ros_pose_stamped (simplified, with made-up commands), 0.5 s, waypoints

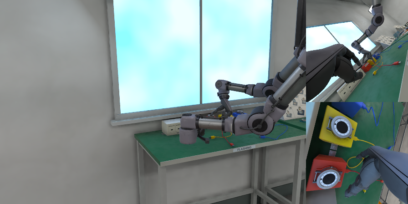R 512 -459 66, 48 45 -76, -80 -13 -58, 70, tips 15 -12 123, 26 103 125, 5 44 74, -11 40 66, -27 38 59. L 511 -83 115, 5 -79 -62, 11 62 -78, 9, tips 15 -29 124, 22 -63 126, 5 -43 74, -11 -40 66, -27 -38 60. Base. Camera 163 1229 555, 43 -88 -21, -90 -43 -4
right_pose: {position: {x: 0.5118, y: -0.4595, z: 0.0659}, orientation: {x: -0.750, y: 0.562, z: -0.061, w: 0.343}}
right_gripper: {position: 0.0705}
right_thumb: {thumb_x: 0.0146, thumb_y: -0.0120, thumb_z: 0.1228}
right_index: {index_x: 0.0257, index_y: 0.1033, index_z: 0.1252}
right_middle: {middle_x: 0.0050, middle_y: 0.0437, middle_z: 0.0742}
right_ring: {ring_x: -0.0113, ring_y: 0.0397, ring_z: 0.0658}
right_little: {little_x: -0.0270, little_y: 0.0375, little_z: 0.0594}
left_pose: {position: {x: 0.5107, y: -0.0827, z: 0.1148}, orientation: {x: 0.039, y: 0.898, z: -0.436, w: 0.049}}
left_gripper: {position: 0.0089}
left_thumb: {thumb_x: 0.0148, thumb_y: -0.0293, thumb_z: 0.1240}
left_index: {index_x: 0.0219, index_y: -0.0632, index_z: 0.1260}
left_middle: {middle_x: 0.0050, middle_y: -0.0430, middle_z: 0.0738}
left_ring: {ring_x: -0.0113, ring_y: -0.0402, ring_z: 0.0661}
left_little: {little_x: -0.0271, little_y: -0.0377, little_z: 0.0596}
base: {forward: 0.0000, left: 0.0000, turn_left: 0.000}

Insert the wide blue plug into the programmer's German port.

right_gripper: {position: 0.0189}
right_thumb: {thumb_x: 0.0223, thumb_y: 0.0395, thumb_z: 0.1219}
right_index: {index_x: 0.0257, index_y: 0.1053, index_z: 0.1242}
right_middle: {middle_x: 0.0050, middle_y: 0.0353, middle_z: 0.0721}
right_ring: {ring_x: -0.0110, ring_y: 0.0332, ring_z: 0.0667}
right_little: {little_x: -0.0254, little_y: 0.0314, little_z: 0.0626}
left_gripper: {position: 0.0092}
left_thumb: {thumb_x: 0.0141, thumb_y: -0.0294, thumb_z: 0.1242}
left_index: {index_x: 0.0216, index_y: -0.0632, index_z: 0.1260}
left_middle: {middle_x: 0.0050, middle_y: -0.0434, middle_z: 0.0735}
left_ring: {ring_x: -0.0114, ring_y: -0.0402, ring_z: 0.0659}
left_little: {little_x: -0.0273, little_y: -0.0375, little_z: 0.0590}
base: {forward: -0.0002, left: -0.0001, turn_left: 0.000}
